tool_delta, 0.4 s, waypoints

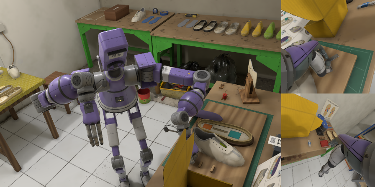R -251 693 758, 0 100 0, 21 0 -98, 96, tips 15 -12 123, 21 106 124, 4 106 125, -13 107 122. L 126 1024 857, 0 100 0, -38 0 93, 2, tips 18 -34 106, 19 -58 107, 7 -44 69, -10 -40 61. Base. Camera 1032, -6 57 82, 99 11 0

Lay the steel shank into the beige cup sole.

R500500500 L500501489499500500498t500496498i501505498m500500496r500499496 B500500500
